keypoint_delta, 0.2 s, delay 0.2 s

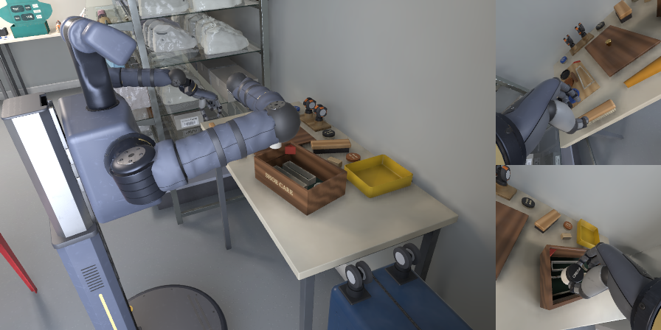R 56 563 1058, 2 100 0, 100 -2 3, 22, tips 15 22 124, 16 72 126, 6 45 63, -10 42 57, -22 41 52. L -192 633 1412, 8 100 3, -94 9 -34, 21, tips 15 -21 124, 15 -72 125, 6 -43 74, -10 -40 66, -21 -39 60. Base. Camera 727, -3 53 84, 100 6 0

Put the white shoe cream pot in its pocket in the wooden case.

R576511442519499506487499492t502519495i502480495m500500500r500500500l500501499 L500500500t500500500i500499500m500500500r500500501l500500500
